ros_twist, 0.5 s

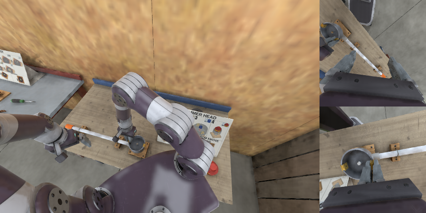R 346 29 139, -13 11 -98, 64 77 0, 10. L 319 244 322, 0 0 -100, 0 100 0, 94. Base. Camera 8 -28 886, 53 -24 -81, -41 -91 0

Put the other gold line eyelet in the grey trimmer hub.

right_twist: {linear: {x: -0.008, y: 0.006, z: -0.015}, angular: {x: -0.23, y: -0.26, z: 0.00}}
right_gripper: {position: 0.000}
left_twist: {linear: {x: -0.002, y: 0.001, z: 0.000}, angular: {x: 0.00, y: 0.00, z: 0.00}}
left_gripper: {position: 0.094}
cmd_vel: {linear: {x: 0.000, y: 0.000}, angular: {z: 0.000}}
